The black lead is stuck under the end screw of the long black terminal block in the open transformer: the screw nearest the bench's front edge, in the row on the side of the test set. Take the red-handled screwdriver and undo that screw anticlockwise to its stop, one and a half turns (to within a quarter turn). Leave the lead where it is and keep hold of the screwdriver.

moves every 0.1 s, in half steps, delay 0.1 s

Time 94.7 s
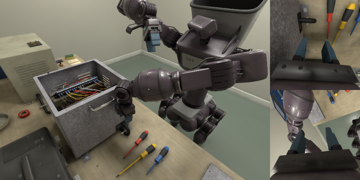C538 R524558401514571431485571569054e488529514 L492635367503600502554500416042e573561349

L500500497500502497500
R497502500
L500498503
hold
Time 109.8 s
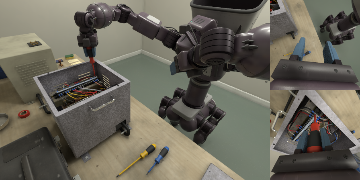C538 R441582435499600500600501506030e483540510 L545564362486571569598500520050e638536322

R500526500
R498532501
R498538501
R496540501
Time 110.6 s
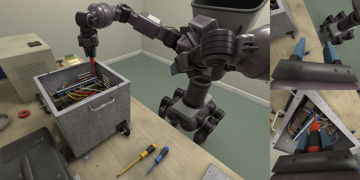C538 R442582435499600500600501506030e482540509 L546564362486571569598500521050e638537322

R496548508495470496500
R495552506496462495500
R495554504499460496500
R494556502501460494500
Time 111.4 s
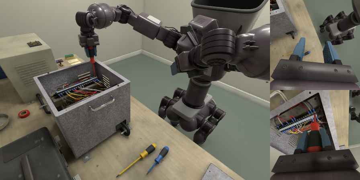C538 R442582435500600497585501553030e482541511 L546564362486571569598500520050e638537322

R494558505502456496500
R492558506502456496500
R494560505502456496500
R494560505503456498500
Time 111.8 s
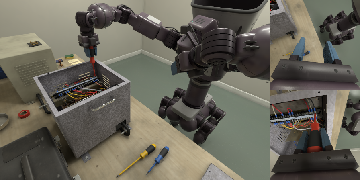C538 R442582435500600497567502574031e482542511 L546564362486571569598500520050e638537322

R494560505505456496500
R492560503504456495500
R491560504504458495500
R491560504503460498500
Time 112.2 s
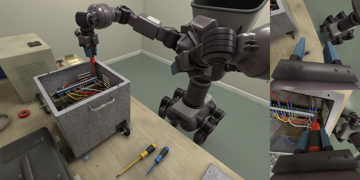C538 R442582435501600498542502591030e481543511 L546564362486571569598500520050e638537322

R492560503503462498500
R491560504503462498500
R491560504503462498500
R491560504503462498500e497510502
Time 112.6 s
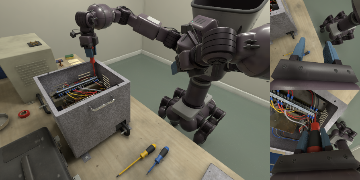C538 R442582435501600499514501599030e481543510 L546564362486571569598500520050e638537322

R491560504503466498500
R490560503503478498500
hold
hold
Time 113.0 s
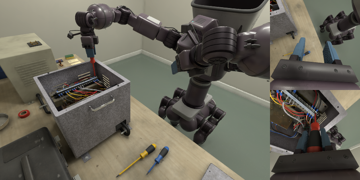C538 R442582435501600499498501600030e481543510 L546563362485571569598500520050e638536322

hold
R491558504502480496500
R491554504500456497500
R491550502500428497500
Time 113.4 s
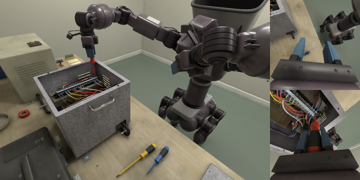C538 R442582435502600499482501598030e481543510 L546563362486571569598500520050e638536322

R491546502503408498500
R493542500502400499500e494514499
R493540500502398499500e497508500
R494536502502396499500e498510504
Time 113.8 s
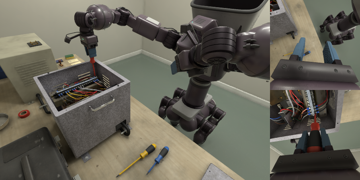C538 R442582436501600502423500563030e481544510 L546563362486571569598500520050e638536322

R493532500499396498500e497510502
R493532500499398498500
R494532499500398500500
R494532499500398500500
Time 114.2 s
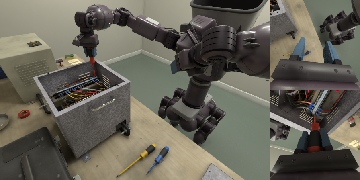C538 R442582436499600503400500493030e480545510 L546563362485571569598500520050e638536322

R494532499502396499500
R494532499502396499500e498508504
R494532499500398500500e499504506
R493532500499398498500
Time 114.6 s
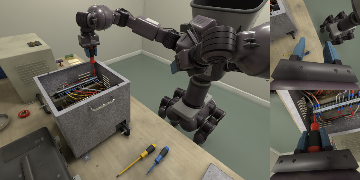C538 R442582436497600502432500426030e480546511 L546563362485571569598500520050e638536322

R493532500500396497500
R494532499502396499500
R496532498500398500500
R494532499500398500500e499510508
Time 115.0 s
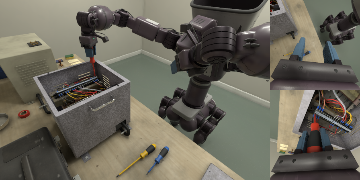C538 R442582436496600500501500400030e480548512 L546563362485571569598500520050e638536322

R493532498500400497500e498510504
R495532496502418499500e497512502
R495528496502440499500e498512504
R496512498499466498500e500504503
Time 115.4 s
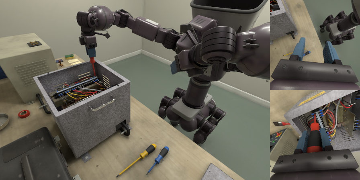C538 R441582436497600499558501418030e480548512 L546563362486571569598500520050e638536322

R494496499499492498500e502494499
R497488500500520500500e502490496
R502486499500546500500
R502494499500576500500
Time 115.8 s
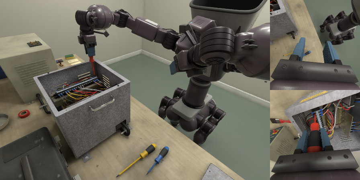C538 R441579436497600499547500412030e480547512 L546563362486571569598500520050e638536322

R497506500502600499500
R496512498502610499500
R499508498502610499500e500496493
R500502500502610499500e504490495
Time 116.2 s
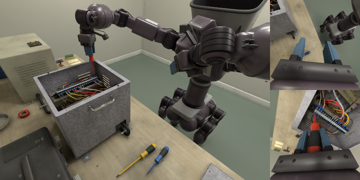C538 R441579436497600501472500404030e480546511 L545563362486571569598500521050e638536322

R500504500500612500500
R499508498500612500500
R499510498500612497500
R499506498500610497500e502494496
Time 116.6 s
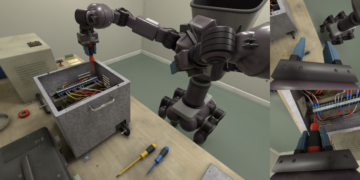C538 R441579436499600503410500456030e480545510 L545564362486571569598500521050e638536322

R500502500502610499500
R500502500500612500500
R499506498500612500500
R499506498502612499500e503490498
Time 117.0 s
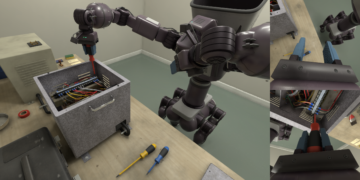C538 R441579436501600502407500536030e481544510 L545563362486571569598500520050e638536322

R500504497502612499500
R502500499502610499500
R500504500502610499500
R497504500500612500500
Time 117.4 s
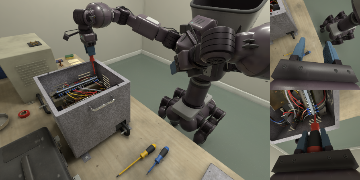C538 R441579436503600501454501589030e481543509 L545563362486571569598500520050e638536322

R499504498500612500500e502494503
R500502500502612499500
R500500500502612499500
R500502500502612499500e505488504
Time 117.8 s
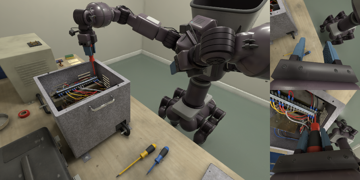C538 R441579436503600498544500590030e482542510 L545563362486571569598500520050e638536322

R499502498500608500500
R499500498500588500500
R500500500500564500500
R500502500500534500500
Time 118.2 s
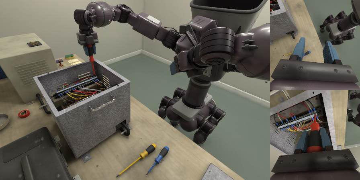C538 R441579435501600497590501544030e483540511 L545564362486571569598500520050e638537322

hold
R500502500502502499500
hold
hold
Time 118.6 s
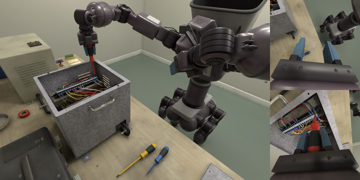C538 R441580436501600497592500539030e483540511 L545564362486571569598500520050e638537322

R498504501
R498508501
R498510501
R500510500
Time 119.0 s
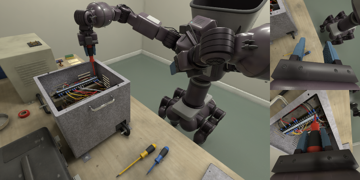C538 R441581436501600497592500540030e483540511 L545564362486571569598500520050e638537322

R500514500
R500518500
R500516500
R500516500
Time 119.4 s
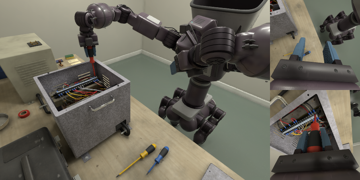C538 R441582436500600497592501540030e482541512 L546564362486571569598500520050e638536322

hold
hold
R499516498500458500500
R500516497501414502500
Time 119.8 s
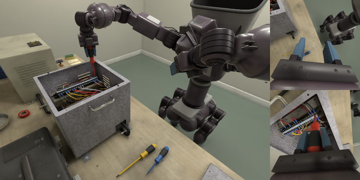C538 R441582436500600497591501542030e482541511 L545564362486571569598500521050e638537322

R499516498500396500500e496504495
R499516498500396500500
R498516501500396500500
R498516501500394500500
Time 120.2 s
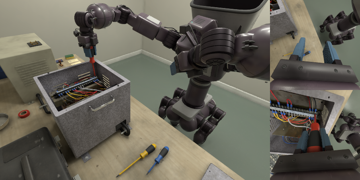C538 R441582435501600499528500596030e482542510 L546564362486571569598500520050e638537322

R497516500499394498500
R497516500499396498500e497508500
R497516500500396500500e497508500
R498516501498394501500e497508502
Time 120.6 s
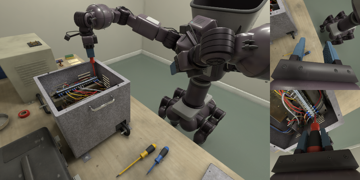C538 R441582435502600501454500589030e481543510 L546564362486571569598500520050e638537322

R497516500499394498500e498506501
R497516500499394498500
R497516500500394500500
R498516501500396500500
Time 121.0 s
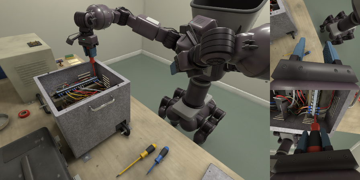C538 R441582435501600502405500531030e481544510 L546564362486571569598500520050e638537322

R497516500500396500500
R497516500500394500500e498508504
R496516501500394500500e500506507
R496516501500396500500e499506506
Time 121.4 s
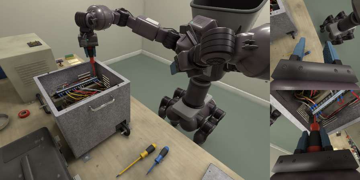C538 R441582435499600502410500456030e480546510 L546564362486571569598500520050e638537322

R496516501500396500500e498508504
R497516500500398500500e499512508
R497516500500414500500e498508504
R497516500498432501500e499506506
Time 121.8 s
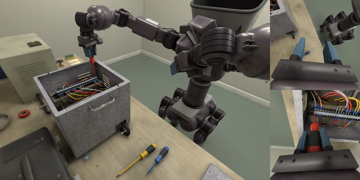C538 R441582435499600501461501408030e480547510 L546564362486571569598500520050e638536322

R497516500498440501500e498506504
R497516500500442500500e498508504
R497516500500442500500e498508504
R497516500498444501500e499506506
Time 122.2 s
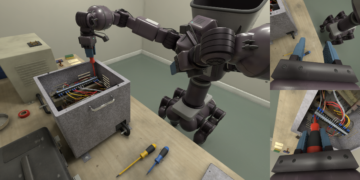C538 R441582435498600501503501400030e480547511 L546564362486571569598500520050e638537322

R497516500499442498500e500506507
R497502500500520500500
hold
R499502498
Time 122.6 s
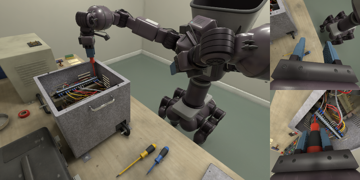C538 R441582435498600501503501400030e480547511 L545564362486571569598500520050e638537322

hold
hold
R499496498
R499490498
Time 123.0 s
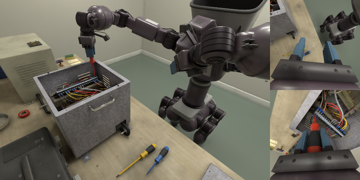C538 R441581435498600500504501400030e480547511 L545564362486571569598500520050e638536322

R500476500
R500468500
R499464498
R499466498
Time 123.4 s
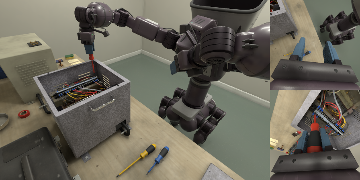C538 R441575435498600500504500400030e480545510 L545563362486571569598500520050e638536322

R500474500
R500484500
R500494500
hold
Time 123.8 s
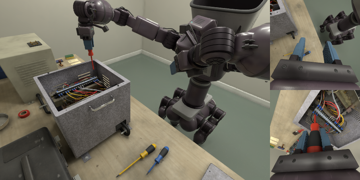C538 R441570436498600500504500400030e481544509 L545564362486571569598500520050e638536322

hold
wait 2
R499502498
R499504498
hold
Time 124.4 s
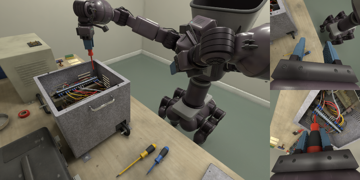C538 R441571435498600500504500400030e480544509 L545564362486571569598500520050e638536322

hold
hold
hold
hold
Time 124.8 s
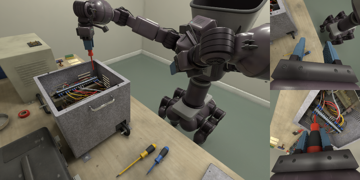C538 R441571435498600500504500400030e480544509 L545564362486571569598500520050e638536322

hold
hold
hold
hold
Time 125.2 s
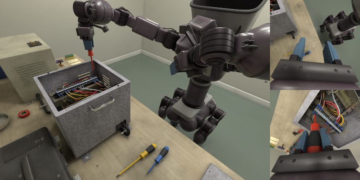C538 R441571435498600500504500400030e480544509 L545564362486571569598500520050e638537322

R500500500
done
